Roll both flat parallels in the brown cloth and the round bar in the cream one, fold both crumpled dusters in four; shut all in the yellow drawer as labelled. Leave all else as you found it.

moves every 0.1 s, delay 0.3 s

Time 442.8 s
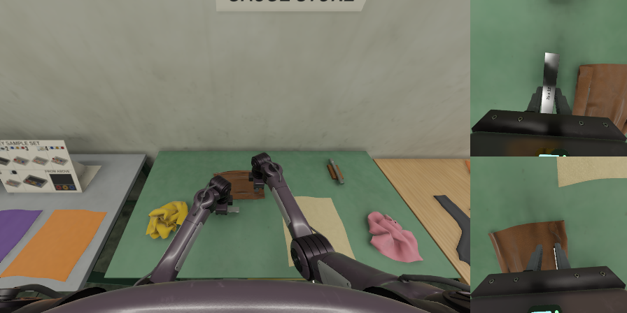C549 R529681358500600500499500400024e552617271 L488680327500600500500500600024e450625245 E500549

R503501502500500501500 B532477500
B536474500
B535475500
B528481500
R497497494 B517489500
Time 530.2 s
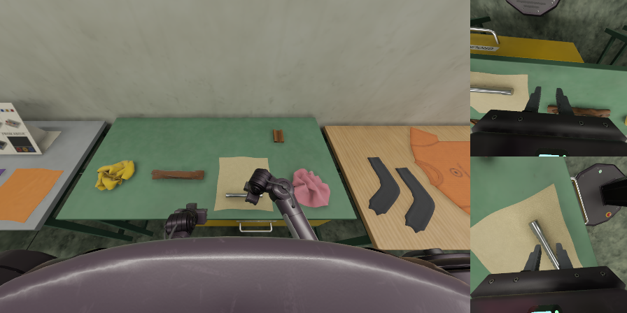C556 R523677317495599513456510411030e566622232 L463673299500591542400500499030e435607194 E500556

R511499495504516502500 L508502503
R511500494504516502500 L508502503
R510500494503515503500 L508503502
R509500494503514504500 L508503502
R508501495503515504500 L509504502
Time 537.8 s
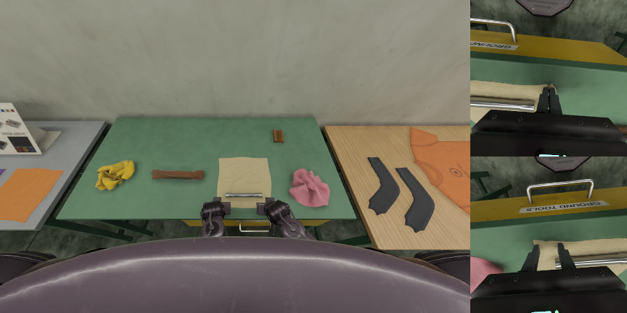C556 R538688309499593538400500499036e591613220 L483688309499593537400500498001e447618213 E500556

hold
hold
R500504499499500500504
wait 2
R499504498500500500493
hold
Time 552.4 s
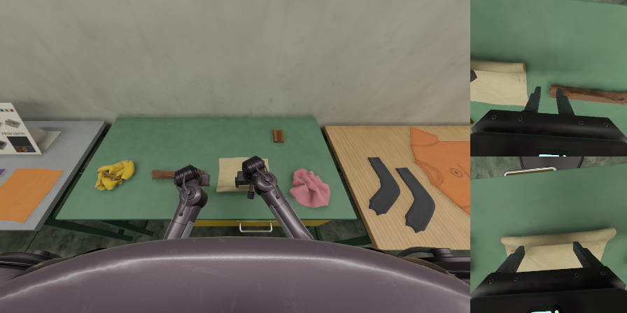C556 R514676328500600507400500499110e559623245 L458669329500593536400500499030e452621223 E500556

R497504496497500500500
R499506497497500500500 L501500499
hold
hold
hold
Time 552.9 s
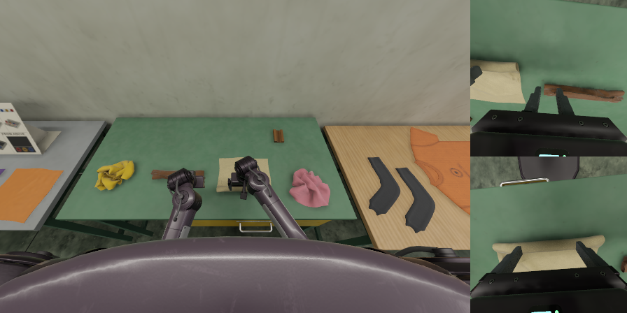C556 R511678326500600501400500499110e555623246 L456668329499593537400500498030e452621221 E500556

R500500498
hold
L501499498
hold
hold
hold
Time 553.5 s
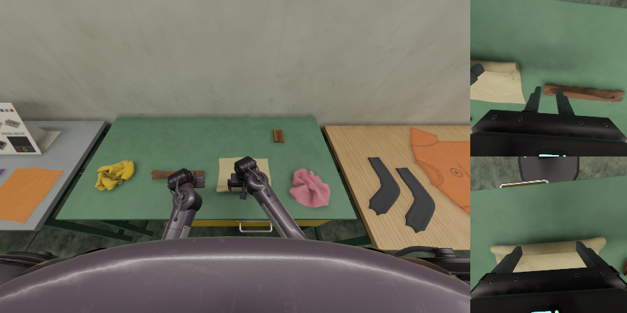C556 R511679326500600500400500499110e555623246 L457668329499593537400500498030e452621221 E500556

R501505499
R501510499
R501510499
R500506499
hold
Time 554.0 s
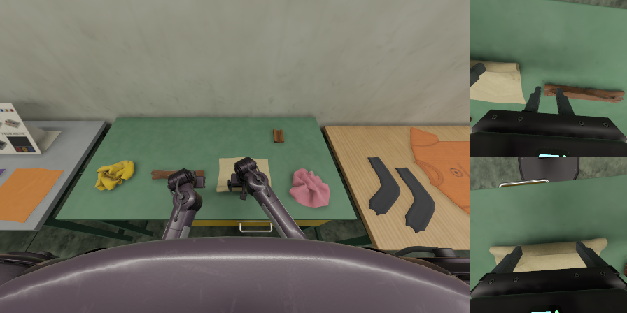C556 R511681326500600500400500499110e555623246 L457668329499593537400500498030e452621221 E500556

hold
R500499503
R500499507
R500499509
R500500509
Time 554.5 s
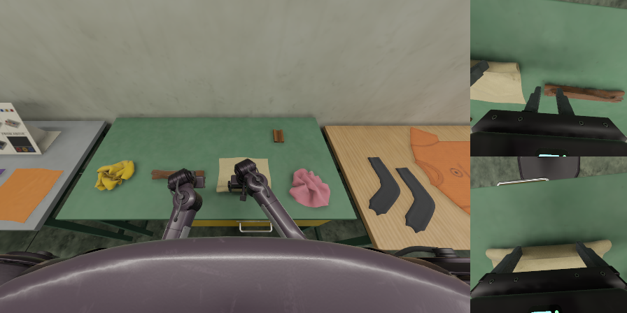C556 R511683327500600501400500499110e555623247 L457668329499593537400500498030e452621221 E500556

R500500509
R500500508
R501500508
R501500508
R500501508
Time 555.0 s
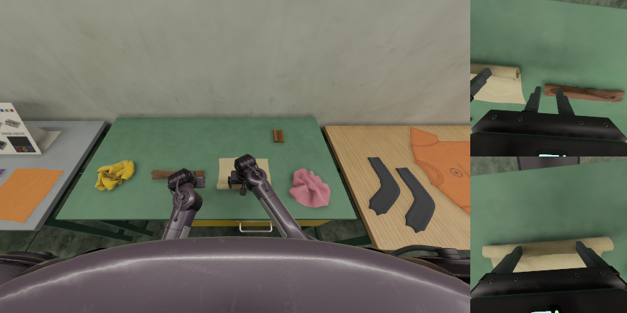C556 R511683332500600500400500499110e553622251 L457668329499593537400500498030e452621221 E500556

R500501508
R501501508
R501501508
R500502509500500500500
R500503508
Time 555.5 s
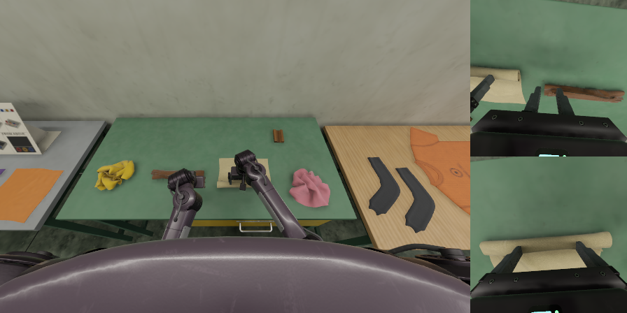C556 R511682337500600500400500499110e551621256 L457668329499593537400500498030e452621221 E500556

R501502504
hold
R500499498
R501496498
R501492498
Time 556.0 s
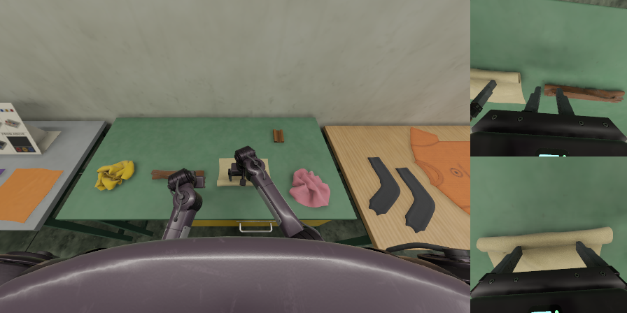C556 R511682340500600500400500499110e550620259 L457668329499593537400500498030e452621221 E500556

R500491498
R500494494
R500497490
R501498484
R501499480
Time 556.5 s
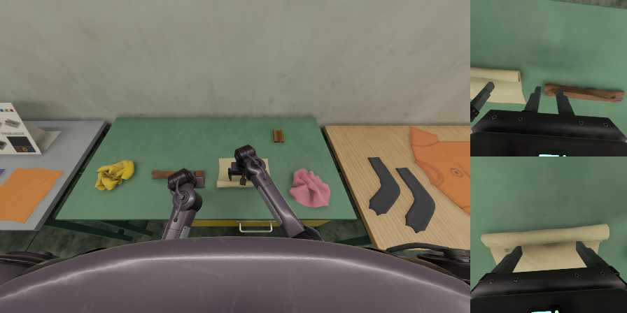C556 R511680339500600500400500499110e550621257 L457668328499593537400500498030e452621221 E500556

R500499486
hold
hold
hold
hold
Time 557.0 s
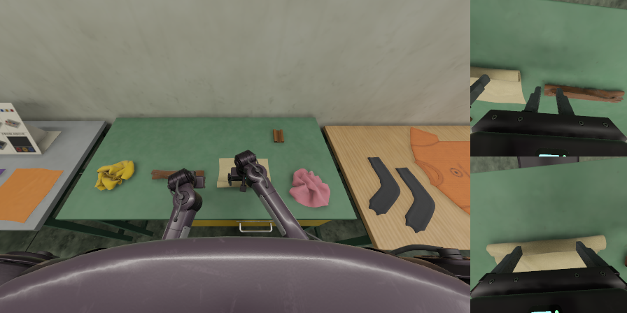C556 R511679333500600501400500499110e552622252 L457668329499593537400500498030e452621221 E500556

hold
R501504497
R501509496
R501509497
R500506498
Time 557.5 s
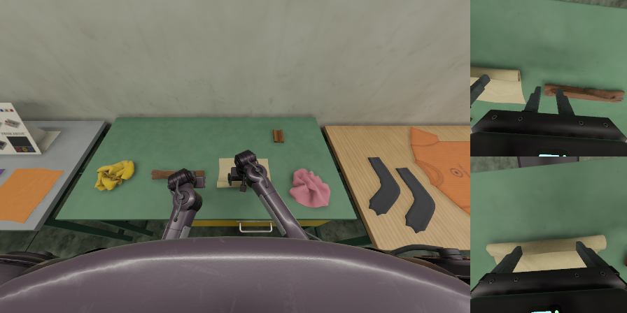C556 R511680333500600500400500499110e553622252 L457668328499593537400500498030e452621221 E500556

hold
hold
R501500503
R501500507
R500500509
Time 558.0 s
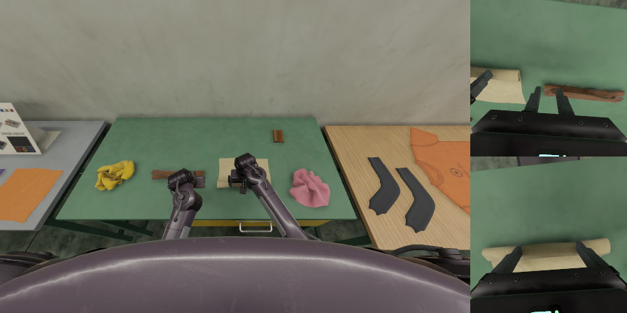C556 R511683332500600500400500499110e553622252 L457668329499593537400500498030e452621221 E500556

R500500509
R500500509
R500500509
R500501509
R500501508
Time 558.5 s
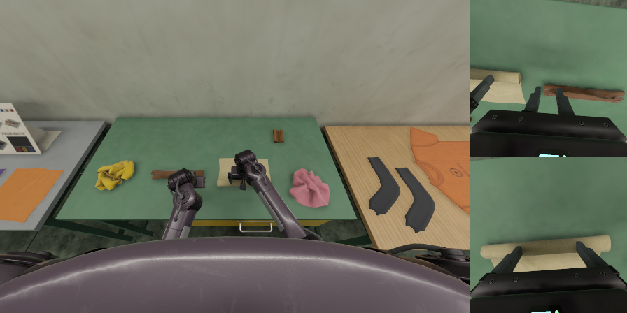C556 R511682337500600500400500499110e551621256 L457668329499593537400500498030e452621221 E500556

R500500508
R500500509
R500500509
R500501509
R500501508
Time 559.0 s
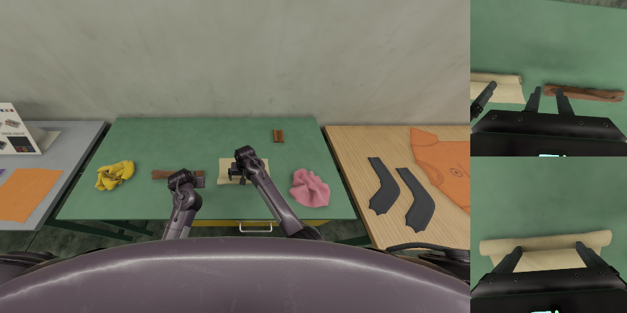C556 R511682342500600500400500499110e549620261 L457668329499593537400500498030e452621221 E500556

R500501507
R500501504
hold
R501497499
R501494499
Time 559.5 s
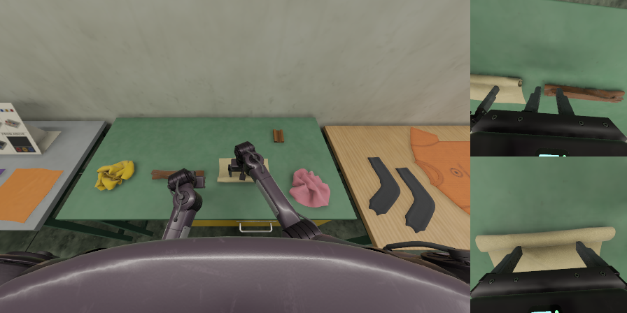C556 R511683347500600500400500499110e548618264 L457668328499593537400500498030e452621221 E500556

R501492500
R500491498
R500493494
R500497490
R501499484
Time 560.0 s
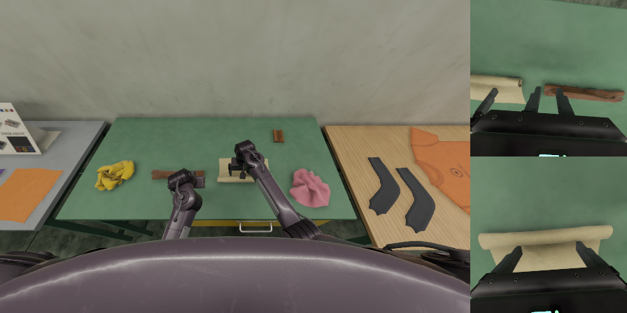C556 R511680347500600500400500499110e548619264 L457668328499593537400500498030e452621221 E500556

R501499480
R500499486
hold
hold
hold
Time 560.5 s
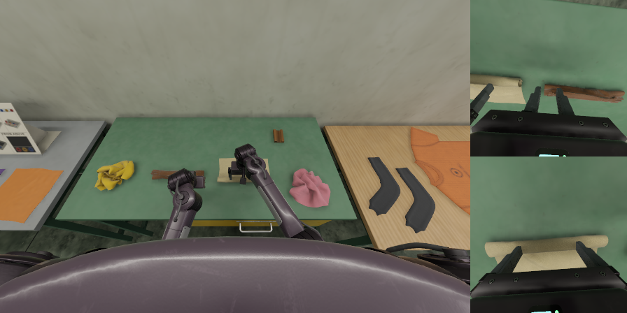C556 R511679340500600501400500499110e550621258 L457668329499593537400500498030e452621221 E500556

R500499499
hold
R501502498
R501507498
R501509498
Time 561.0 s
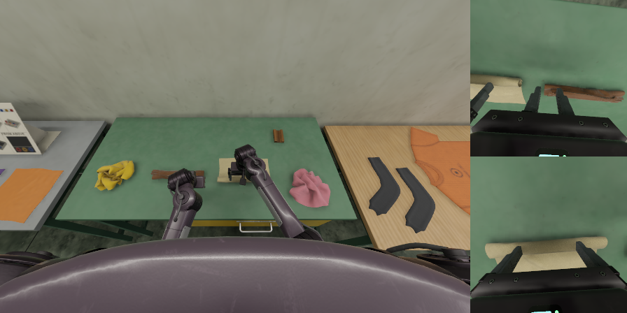C556 R511679340500600500400500499110e550621258 L457668328499593537400500498030e452621221 E500556

R500507499
R500504499
hold
R501499501
R501499505
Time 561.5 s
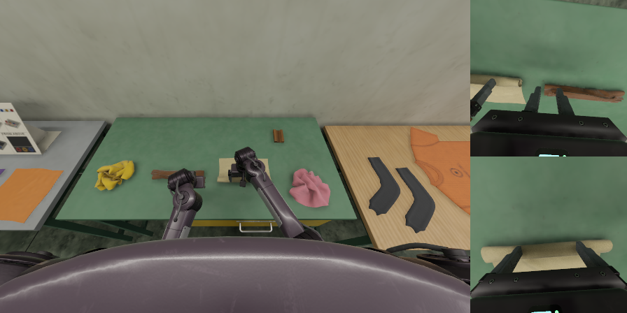C556 R511683339500600500400500499110e550621258 L457668328499593537400500498030e452621221 E500556

R500499508
R500499509
R500499509
R500500508
R500500508
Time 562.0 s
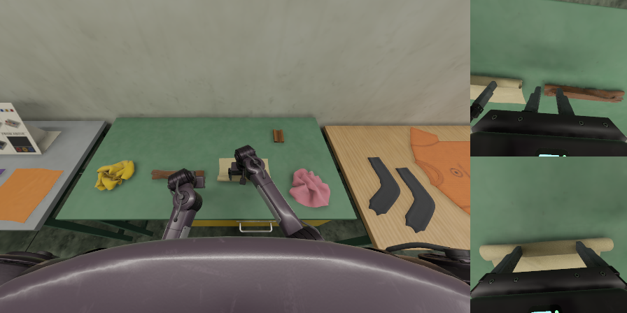C556 R511682343500600500400500499110e549620261 L457668329499593537400500498030e452621221 E500556

R500500508
R500500508
R501500509
R500500509
R500500508
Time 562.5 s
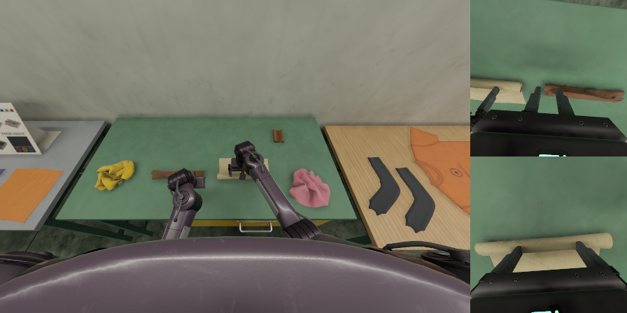C556 R511682349500600500400500499110e548618265 L457668329499593537400500498030e452621221 E500556

R500501508
R501501508
R501501506
hold
R501499499
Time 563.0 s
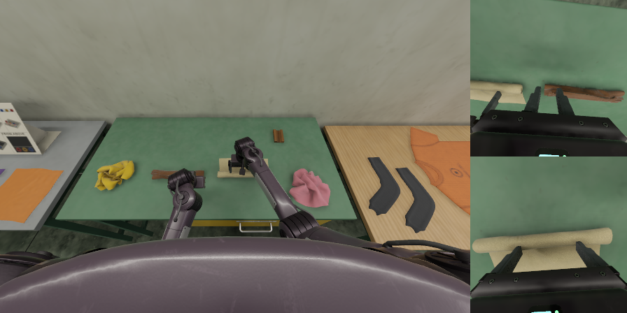C556 R511682353500600500400500499110e546616270 L457668328499593537400500498030e452621221 E500556

R501496498
R501493499
R500491499
R500492497
R500495493
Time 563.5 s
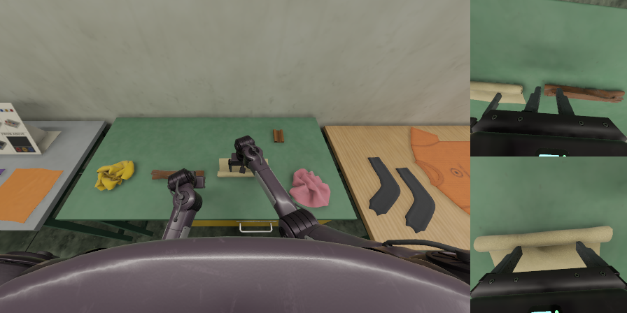C556 R511681354500600500400500499110e546615271 L457668328499593537400500498030e452621221 E500556

R501497486
R501498480
R501499482
hold
R500500498
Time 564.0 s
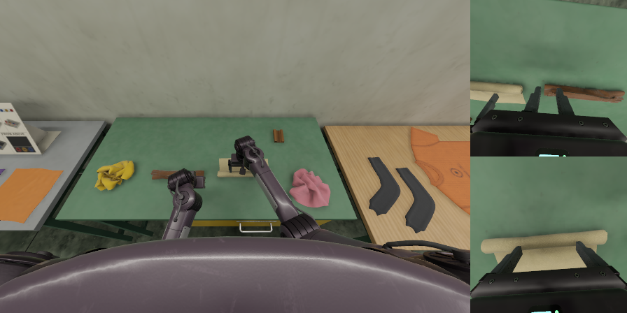C556 R511679349500600500400500499110e548618265 L457668328499593537400500498030e452621220 E500556

hold
hold
hold
R501504499
R501509499
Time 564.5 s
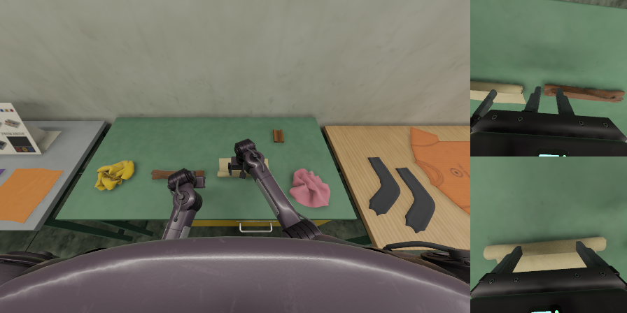C556 R511679347500600500400500499110e548619264 L457668328499593537400500498030e452621221 E500556

R501509500
R500506500
hold
R500501499
R501500503
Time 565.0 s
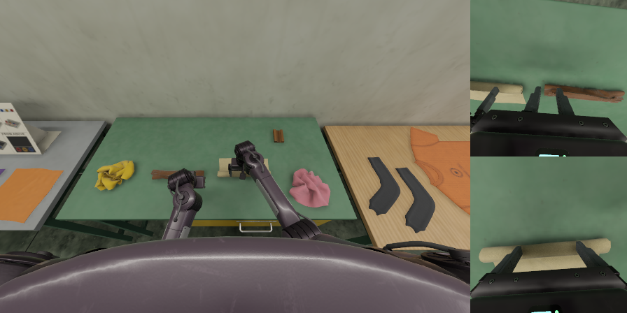C556 R511682347500600500400500499110e548618265 L457668328499593537400500498030e452621221 E500556

R500500507
R500500508
R500500508
R500500508
R500500508
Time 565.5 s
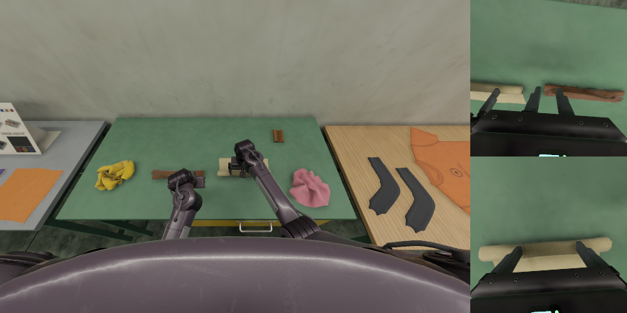C556 R511682350500600500400500499110e547617267 L457668329499593537400500498030e452621221 E500556

R500500508
R500500508
R501500509
R501500509
R500500509
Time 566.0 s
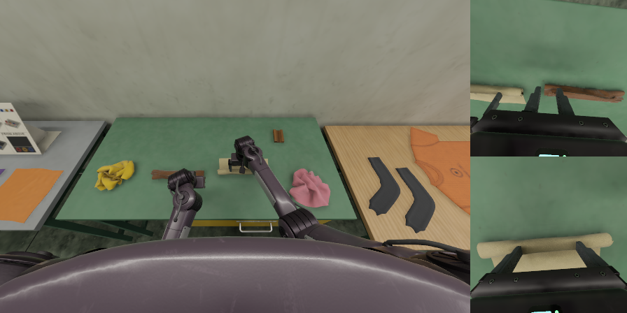C556 R511682355500600500400500499110e546615272 L457668328499593537400500498030e452621221 E500556

R500500508500500500500
R500501508
R500501508
hold
R501500500
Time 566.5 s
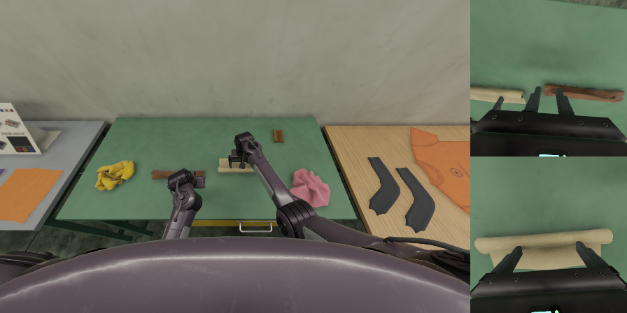C556 R511682361500600500400500499110e544611278 L457668328499593537400500498030e452621221 E500556

R501497499
R501494499
R501491499
R501491498
R500494494
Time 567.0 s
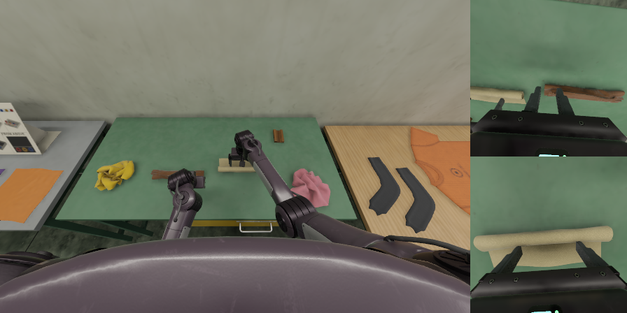C556 R511682362500600500400500499110e544611278 L457668328499593537400500498030e452621220 E500556

R500497489
R501498483
R501498480
R500499486
hold
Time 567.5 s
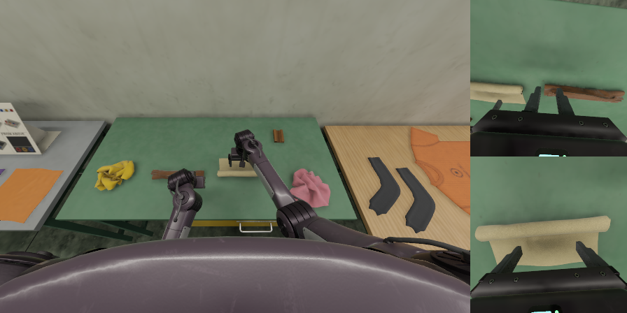C556 R511679356500600500400500499110e545614274 L457668328499593537400500498030e452621220 E500556

hold
hold
hold
hold
R501500488
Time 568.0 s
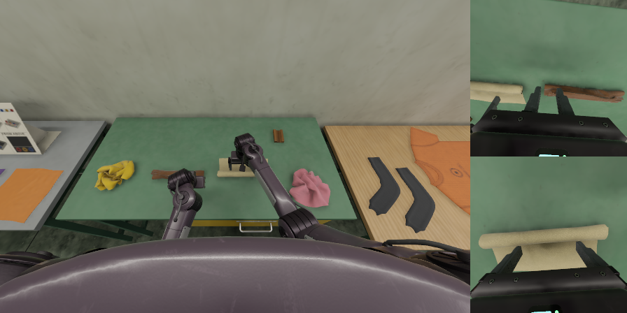C556 R511679354500600500400500499110e546615271 L457668328499593537400500498030e452621221 E500556

R501501480
R501502481
R500503487
R500505493
R501507498
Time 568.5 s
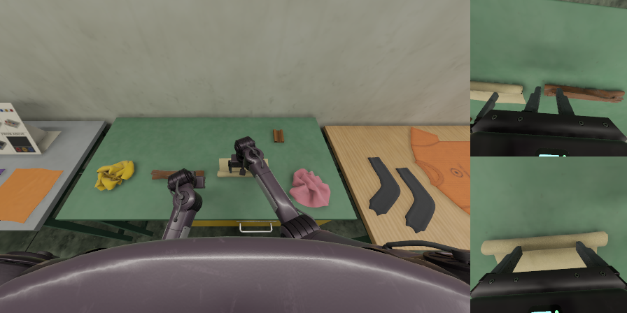C556 R511679349500600500400500499110e548618266 L457668328499593537400500498030e452621221 E500556

R501507500
R500505499
R500503498
R501503499
R501502503
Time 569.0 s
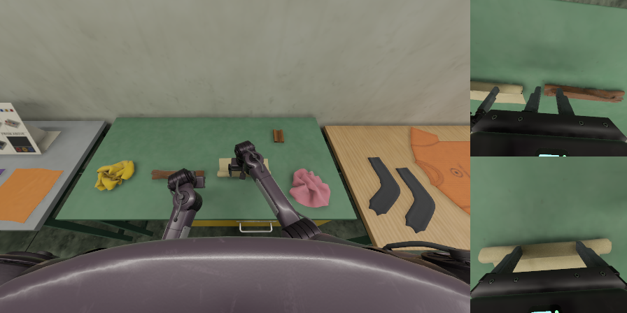C556 R511683347500600500400500499110e548618265 L457668328499593537400500498030e452621221 E500556

R501501507
R501502508
R500502508
R500502508
R500502507
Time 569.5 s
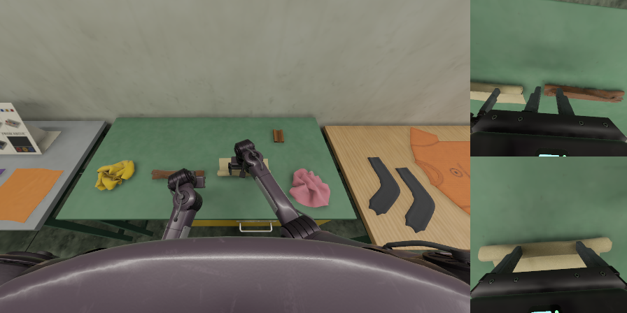C556 R511682351500600500400500499110e547617267 L457668329499593537400500498030e452621221 E500556

R500502507
R501502508
R501502508
R500501508
R500502508
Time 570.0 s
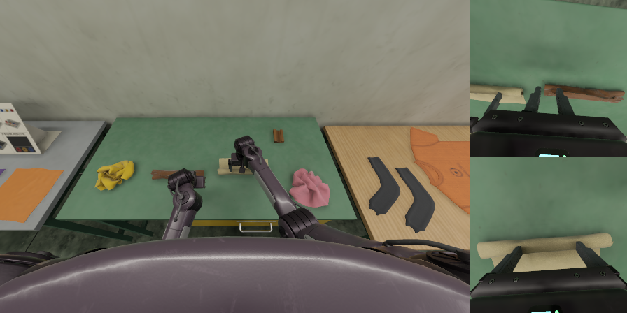C556 R511682356500600500400500499110e546615273 L457668329499593537400500498030e452621221 E500556

R500502508
R501503508
R501503507
R500503503
hold
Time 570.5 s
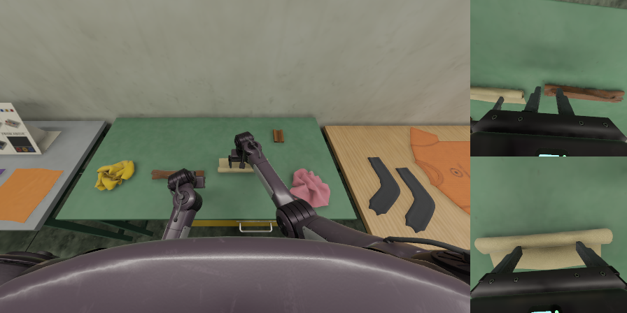C556 R511683361500600500400500499110e544611278 L457668329499593537400500498030e452621221 E500556

hold
hold
R501501498
R501500499
R501499499
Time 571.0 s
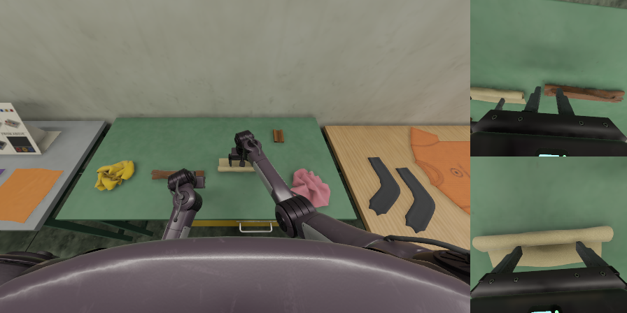C556 R511683362499600500400499499110e544611279 L457668328499593537400500498030e452621221 E500556

R500497499
R501493497
R501490496
R501493492
R500496489
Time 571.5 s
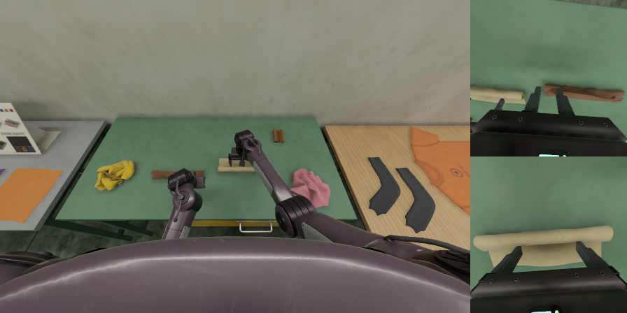C556 R511681361500600500400500499110e544611278 L457668328499593537400500498030e452621220 E500556

R500499484
R500499482
R501499488
R501499496
hold
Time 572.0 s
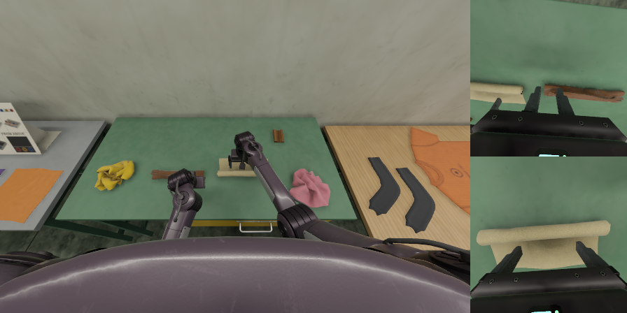C556 R511679355500600500400500499110e546615272 L457668328499593537400500498030e452621220 E500556

hold
hold
hold
R500499497 B501500500
R500500496 B503500500
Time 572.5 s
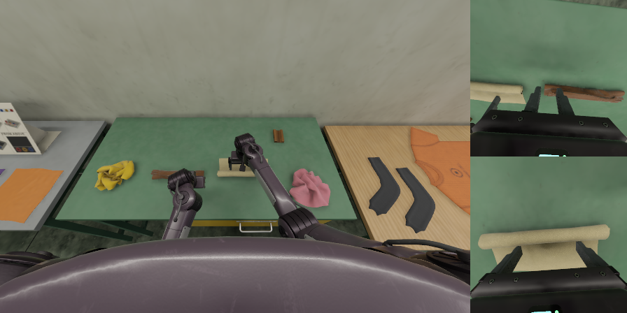C556 R511679355500600500400500499110e546615271 L457668328499593537400500498030e452621220 E500556

R501500495 B505500500
R501500494 B506500500
R501500492 B508500500
R500499489 B511500500
R500499487 B512500500
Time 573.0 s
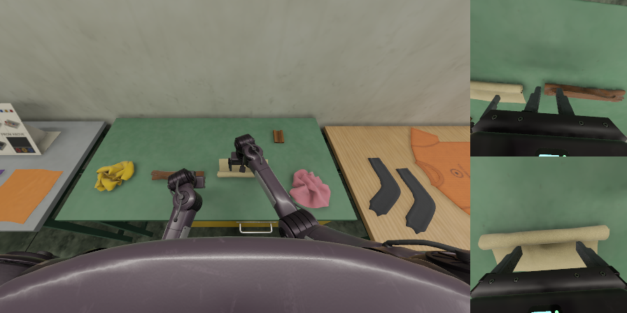C556 R511680353500600500400500499110e546616269 L457668329499593537400500498030e452621220 E500556

R500500486 B513500500
R500500485 B514500500
R500499484 B515500500
R501499484 B515500500
R501500484 B516500500
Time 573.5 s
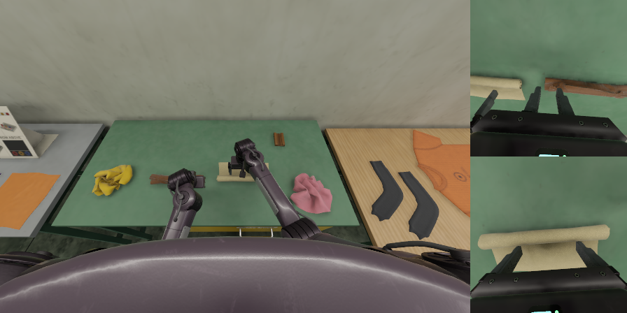C556 R511680346500600500400500499110e548619264 L457668329499593537400500498030e452621221 E500556

R500500485 B515500500
R500499486 B514500500
R500499486 B513500500
R500499487 B512500500
R500500489 B511500500
